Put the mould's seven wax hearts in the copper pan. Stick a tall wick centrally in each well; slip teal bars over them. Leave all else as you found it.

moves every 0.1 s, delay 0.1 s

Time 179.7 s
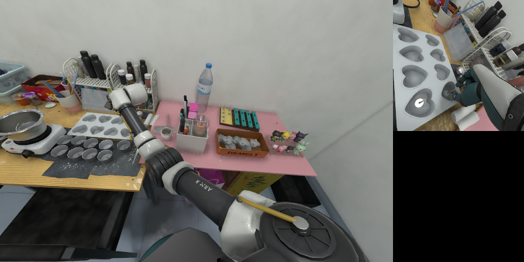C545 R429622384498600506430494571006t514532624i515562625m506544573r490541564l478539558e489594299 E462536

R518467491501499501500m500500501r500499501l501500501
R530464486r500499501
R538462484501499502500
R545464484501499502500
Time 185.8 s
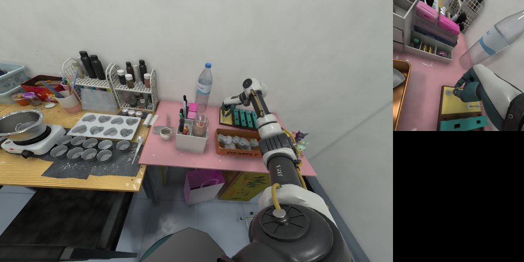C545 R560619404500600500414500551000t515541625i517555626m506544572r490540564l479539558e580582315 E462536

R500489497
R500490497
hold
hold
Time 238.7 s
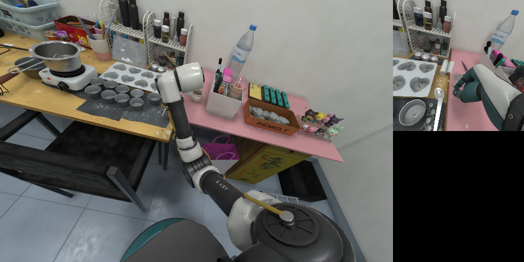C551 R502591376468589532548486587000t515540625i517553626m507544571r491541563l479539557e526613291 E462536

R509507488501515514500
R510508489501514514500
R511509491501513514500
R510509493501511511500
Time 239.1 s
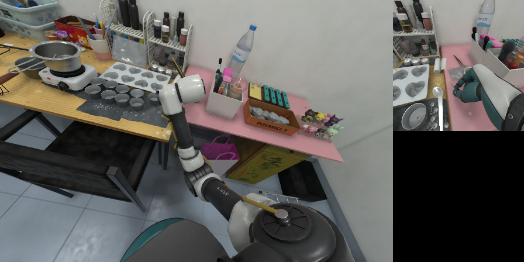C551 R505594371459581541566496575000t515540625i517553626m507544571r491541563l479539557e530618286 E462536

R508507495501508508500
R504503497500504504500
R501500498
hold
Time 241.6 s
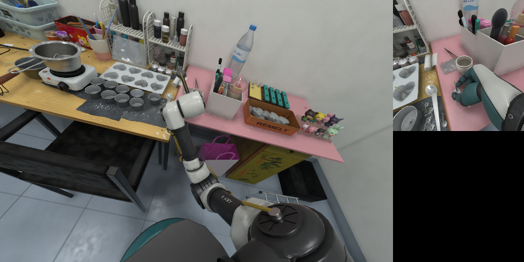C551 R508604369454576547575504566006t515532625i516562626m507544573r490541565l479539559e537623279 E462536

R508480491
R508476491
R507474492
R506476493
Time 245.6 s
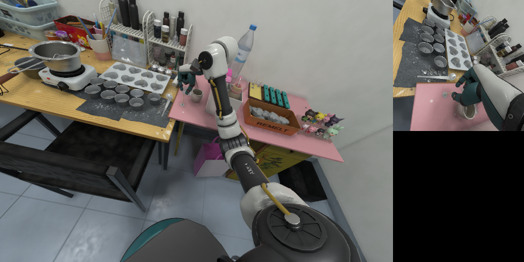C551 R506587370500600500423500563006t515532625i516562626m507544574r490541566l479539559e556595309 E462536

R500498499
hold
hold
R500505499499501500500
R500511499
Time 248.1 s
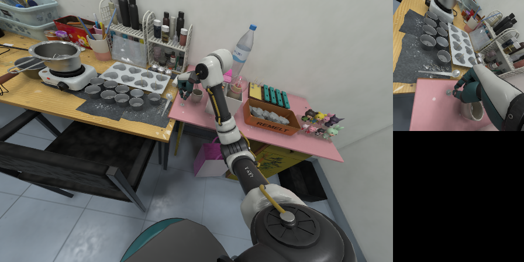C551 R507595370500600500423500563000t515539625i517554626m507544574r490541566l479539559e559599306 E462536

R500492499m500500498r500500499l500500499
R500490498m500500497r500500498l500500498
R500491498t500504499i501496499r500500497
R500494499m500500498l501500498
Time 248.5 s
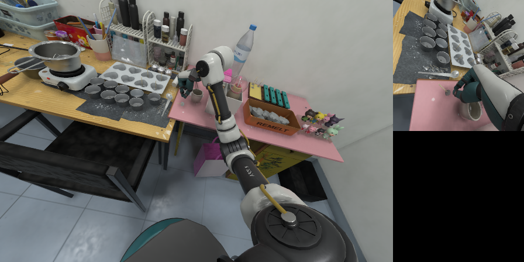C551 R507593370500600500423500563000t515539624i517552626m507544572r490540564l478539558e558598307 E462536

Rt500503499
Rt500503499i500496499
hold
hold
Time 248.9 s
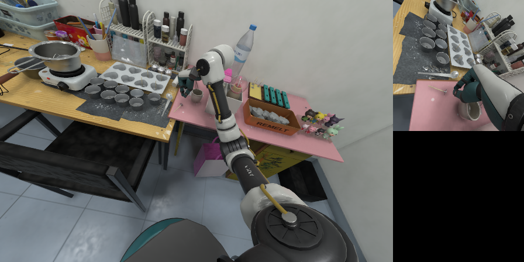C551 R507592370500600499423500563000t515540624i517551626m507544571r490540563l479539557e558598307 E462536

hold
hold
hold
hold
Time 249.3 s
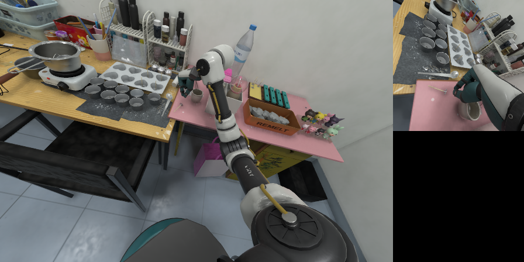C551 R507592370500600500423500563000t515540624i517551626m507544571r490540563l479539557e558598307 E462536

hold
hold
hold
hold
R499498497503500498500t500502499i500498499
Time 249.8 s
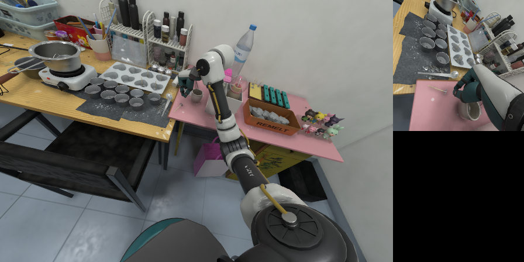C551 R507592370500600500423500563000t515540624i517551626m507544571r490540563l479539557e558598307 E462536

R498499495507499496500t500498500i500503500m500500501r500500501l500500501
R496501493511497492500t500494500i499510501m499500503r500500502l500500502
R496502492515497490500t500493500i499510500m499500504
R495503491516497488500r500500502l500500502
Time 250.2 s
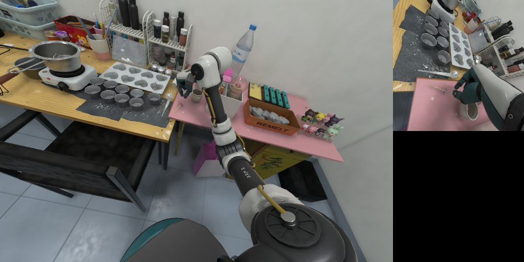C551 R506593369507599511421499561000t515536624i516557626m506544573r490540564l479539558e554601306 E462536

R495504490517497488500m500500501r500500502
R494504490517496488500
R495505490517496488500
R495504491516497487500
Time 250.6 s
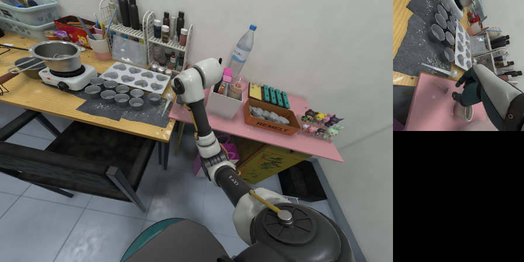C551 R505595367521592534418498557005t515532624i516561625m506544575r490540566l478539560e542610298 E462536

R496505491516497488500
R496504492513498490500
R498503494510498493500
hold
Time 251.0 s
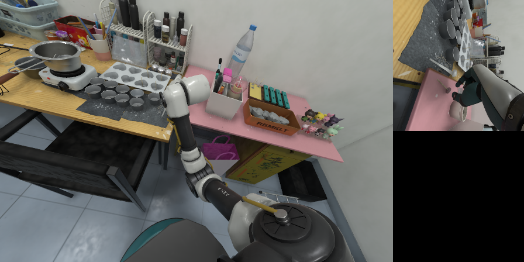C551 R503597365533579552416500554005t515532624i516561625m506544575r490540566l478539560e530618286 E462536

hold
R500498499
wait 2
R499505499500500499500
R499511499
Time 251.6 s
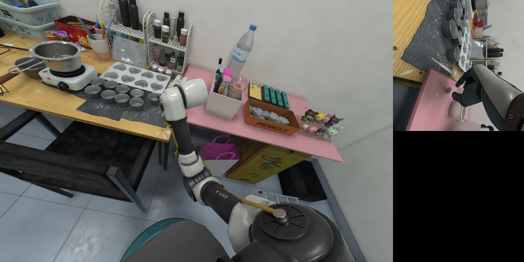C551 R503597364534577554415500553005t515532624i516561625m506544575r490540566l478539560e528619283 E462536

R500514498
R500510499
R500509499
R500507499
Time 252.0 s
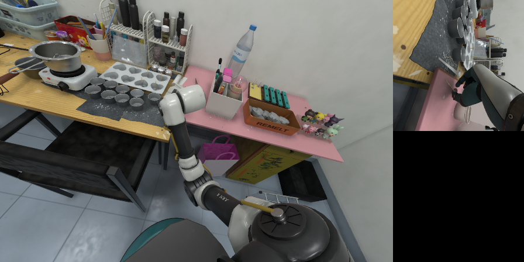C551 R503603364534577554415500553005t515532624i516561625m506544575r490540566l478539560e530621280 E462536

R500505498
hold
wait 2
Rt500504500i500495500
hold
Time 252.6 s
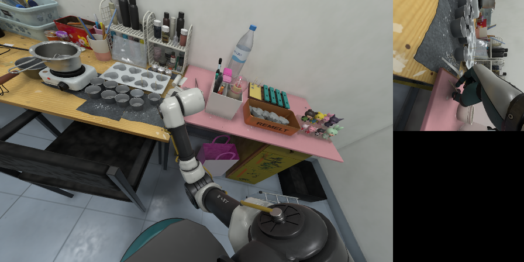C551 R503605364534577554415500553005t515532624i516561625m506544575r490540566l478539560e531622279 E462536

Rt500504500i501495500
Rt500504500i501493499
Rt500504500i501493499
Rt500504500i501493499
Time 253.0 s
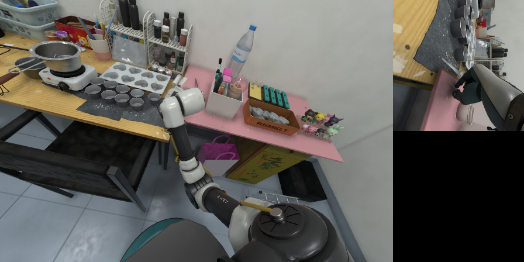C551 R503605364534577555415500553000t515537624i516558626m506544574r490540566l478539560e531622279 E462536

Rt500504500
Rt500501500i501496499
Rt501502499i501496498m500500499r500500499l501500499
Rm500500497r500500498l501500498
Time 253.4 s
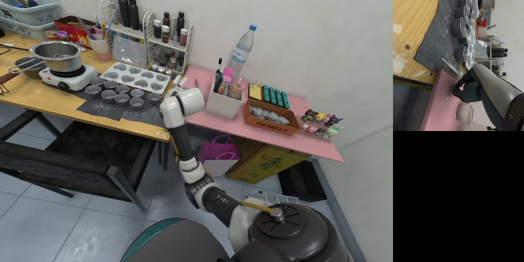C551 R503605364534577555415500553000t515540625i516555626m506544574r490540566l478539560e531622279 E462536

R500498500t500504499i501495499r500500497
R500495500m500500497l500500498
R500492500
R500488499
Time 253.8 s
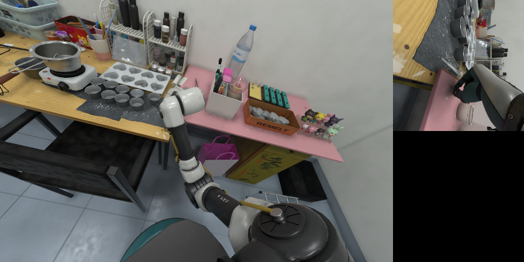C551 R503604365534577554415500553000t515540624i517554626m506544571r490540564l479539557e531622279 E462536

R500485499
R500481499
R500484499
R500490498
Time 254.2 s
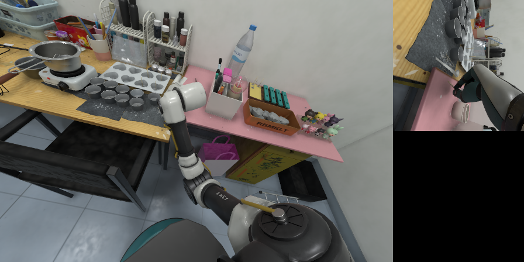C551 R503599365534577554415500553000t515540625i517553626m506544570r490540563l479539557e529620282 E462536

hold
hold
hold
R500498499500503503500
R500498500500506506500
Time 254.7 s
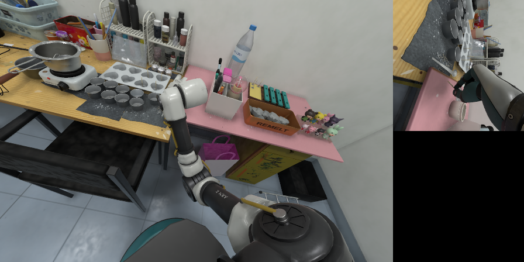C551 R503597364534577554415500553000t515540625i517553626m506544570r490540563l479539557e528619283 E462536

R501497500500509510500
R502497500499512513500
R502497500499513514500
R502497500499514515500
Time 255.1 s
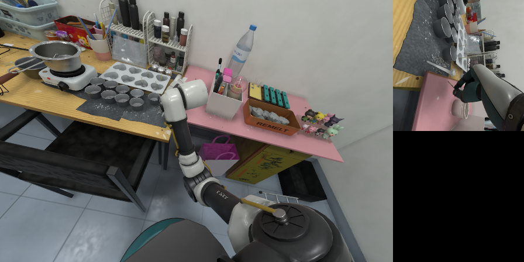C551 R504597365530581550423490563000t515540625i517553626m506544570r490540563l479539557e529620283 E462536

R501497499499514515500t501504499r500501499
R501497499499513515500
R501497499499513514500
R502497499499514514500
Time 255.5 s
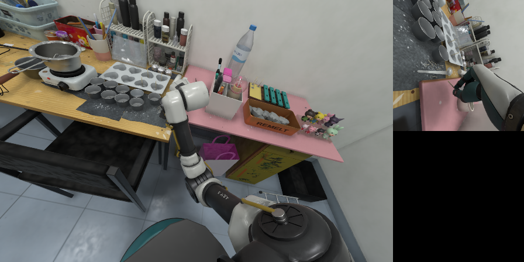C551 R504597365521587544439477576000t515540625i517553626m506544570r490541562l479539557e531620282 E462536

R501497499499514515500
R501498499499514515500
R501498499499513514500
R501498499499514514500
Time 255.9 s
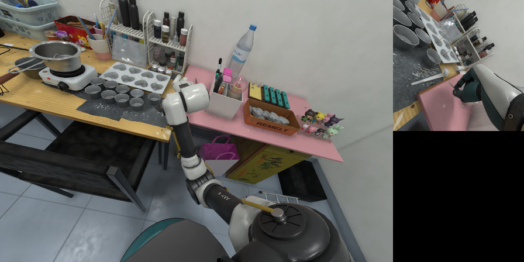C551 R504597365511591539461468586000t515540625i517553626m506544570r490541562l479539557e532621281 E462536

R501497499499514515500
R501497499498514515500
R502498499498513514500
R502498499499513514500
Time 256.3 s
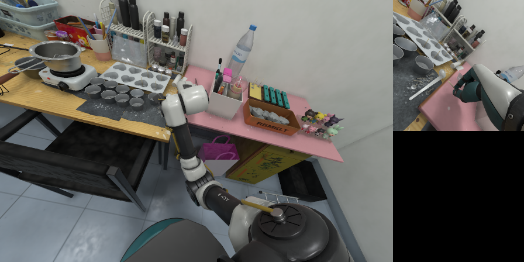C551 R504597365499593536486464592000t515540625i517553626m506544570r490541562l479539557e532621280 E462536

R501499499499514514500
R501498498499514515500
R502498499499514515500
R503498499499513515500
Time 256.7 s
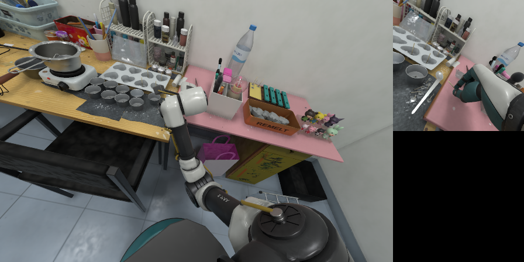C551 R504597365486592536511466593000t515540625i517553626m506544570r490541562l479539557e531622279 E462536

R502499499498513514500
R502499499498514515500
R503499500498514515500
R504499500499514515500
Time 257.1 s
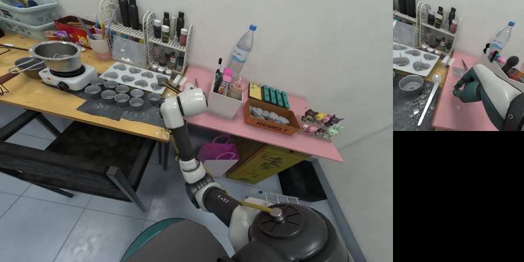C551 R505597365474589537535472590000t515540625i517553626m506544570r490541562l479539557e531622279 E462536

R505499500499513514500
R505500500498513514500
R506500501498513515500
R506501501498513515500
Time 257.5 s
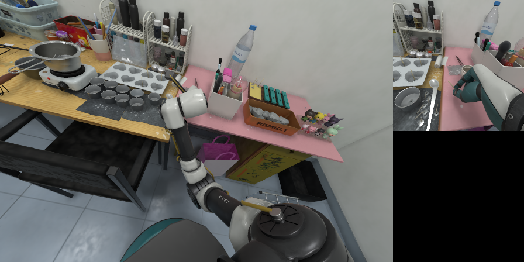C551 R506597365464584541556484582000t515540625i517553626m506544570r490541562l479539557e533623279 E462536

R506501501498513515500
R506500501498512514500
R505500501499510512500
R504500501499507509500
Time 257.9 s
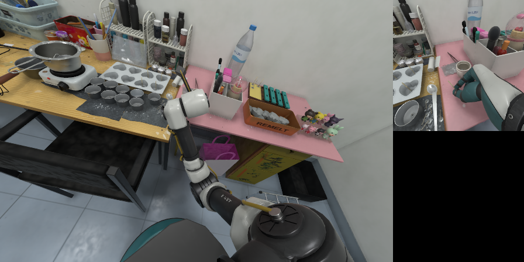C551 R509598366455576547571499570000t515540625i517553626m506544570r490541562l479539557e536623280 E462536

R503499500499504504500
hold
R499498499500500500500
R499498499
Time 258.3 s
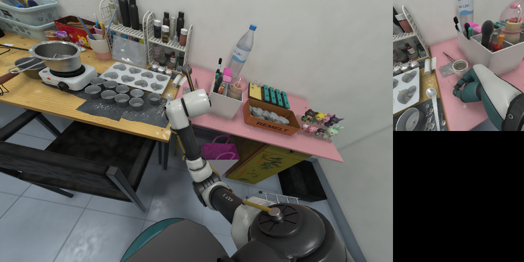C551 R510598367452573549576506565000t515540625i517553626m506544570r490541562l479539557e538622280 E462536

hold
R500501498
R499507498
R499511498
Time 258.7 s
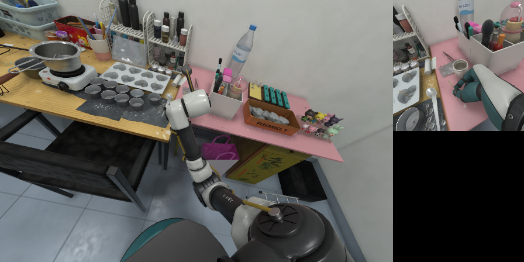C551 R510599367452573549576506565000t515540625i517553626m506544570r490541562l479539557e538623280 E462536

R499511499
R500506499
hold
hold
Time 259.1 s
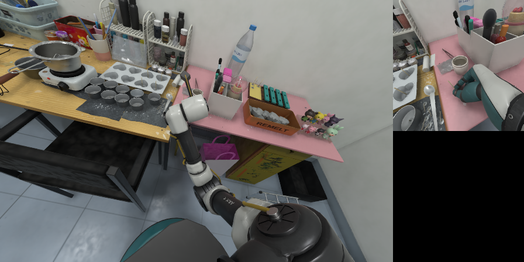C551 R509603367452573549576506565000t515540625i517553626m506544570r490541562l479539557e540624277 E462536

hold
Rt500502499i500498499
Rt500499500i500499500
Rt500498500i500502500
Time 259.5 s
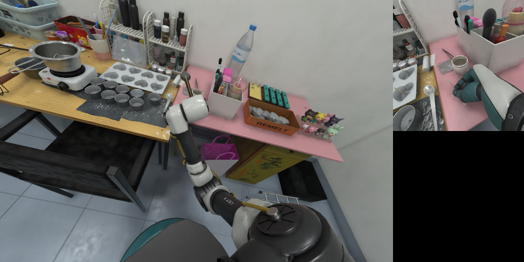C551 R509603367452573549576506565000t515539625i517554626m506544570r490541562l479539557e540624277 E462536

Rt500496500i500504500
Rt500492500i499509499m500500501r500500501l500500501
Rt500492500i498512499m500500502r500500502l500500502
Rt500496500i499507499m500500503
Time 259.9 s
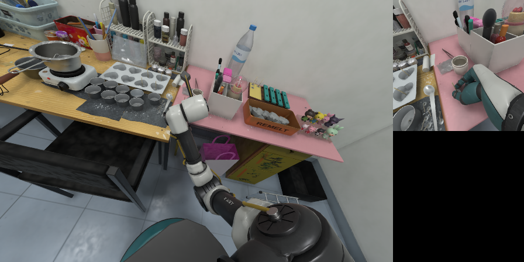C551 R509603367452573549576506565002t515533625i516558626m506544571r490541563l478539557e540624277 E462536

Ri500502500r500500502
R502496497t500501500i500499500m500500502l501500501
R505491494499499500500t500501500r500499501
R507485492r500499501
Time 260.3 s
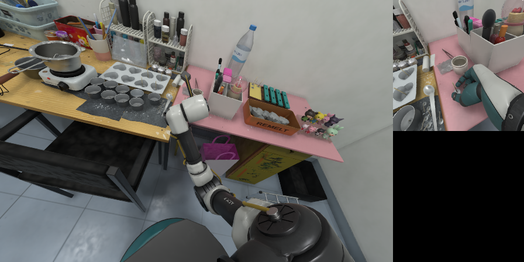C551 R510603366452573549575506565007t515531625i516562626m506544574r490541565l479539559e540624277 E462536

R507480491
R507478492
R506476493
R504480495
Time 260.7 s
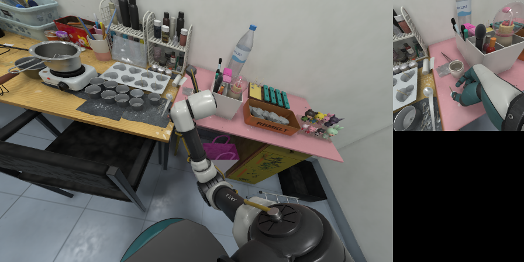C551 R513596364452573548575507566006t515532625i516562625m506544574r490540566l479539559e542623281 E462536

R502489496
hold
hold
hold
R499493497501497499500
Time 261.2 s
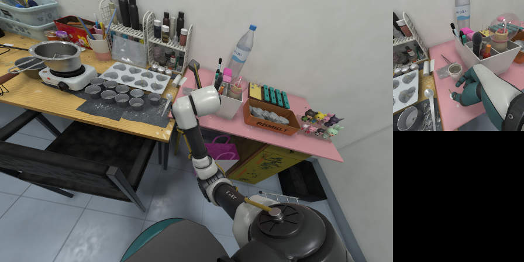C551 R514592363452573548575507566006t515532625i516562625m506544574r490540566l479539559e542621283 E462536

R498487495501494496500
R496484493502489493500
R494485491502486491500
R494488491502483490500
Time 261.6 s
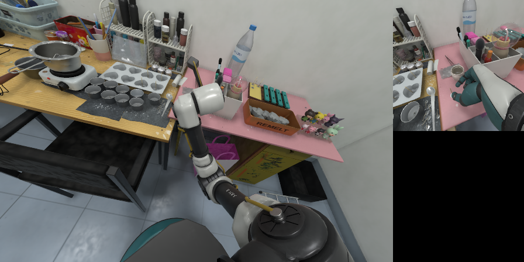C551 R513588361452576544568501574006t515532625i516562625m506544574r490540566l479539559e542620285 E462536

R495489492502482489500
R495491494501482489500
R495492496501482490500
R494493498501482490500
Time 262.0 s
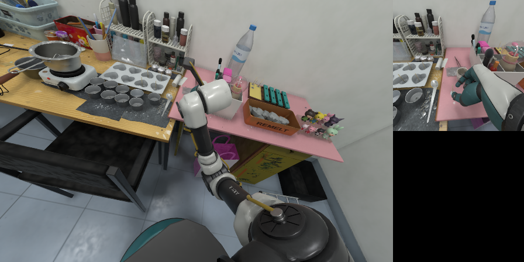C551 R511585358454582533547491588006t515532625i516562625m506544574r490540566l479539559e545618288 E462536

R495495499502482490500
R495495500501481491500
R496496502501481491500
R496496503501481491500
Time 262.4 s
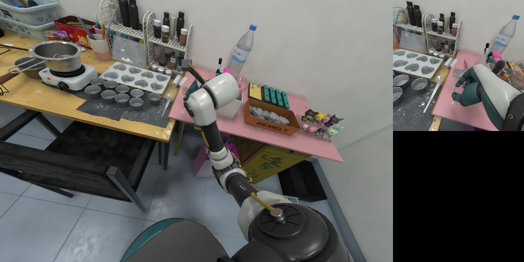C551 R509584358459588523521485597006t515532625i516562625m506544574r490540566l479539559e555614293 E462536

R495497504501482491500
R496497505501482491500
R496497506500482491500
R497498506500481491500
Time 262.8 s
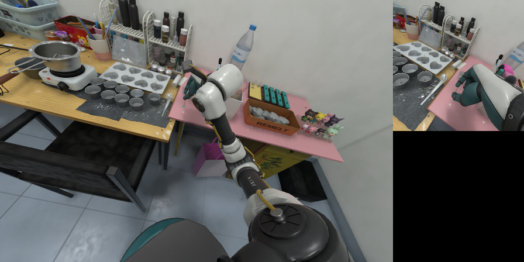C551 R508584360466593514494483598006t515532625i516562625m506544574r490540566l479539559e566607297 E462536

R497498506500481492500
R497498507501481492500
R498499507501481491500
R498500506501482491500
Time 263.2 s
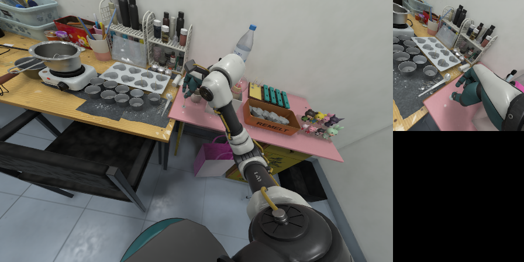C551 R507584362475597506466485593006t515532625i516562625m506544574r490540566l479539559e571600301 E462536

R499500506501482491500
R499500506500482491500
R500500506500482491500
R500501505500482491500
